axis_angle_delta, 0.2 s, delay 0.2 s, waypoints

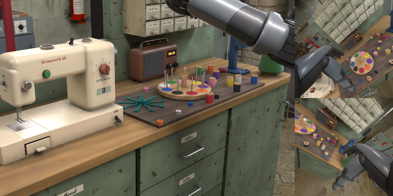R 425 -432 275, 0 0 -100, 100 0 0, 96, tips 17 -13 122, 29 106 124, 6 107 125, -18 107 121. L 526 9 347, 0 0 -100, -100 0 0, 96, tips 17 13 122, 29 -106 123, 6 -107 125, -18 -107 121. Camera -402 1086 538, 72 -61 -34, -64 -77 1

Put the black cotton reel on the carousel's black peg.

right position: 0.7 0.7 0.0
left position: 0.0 0.9 0.0
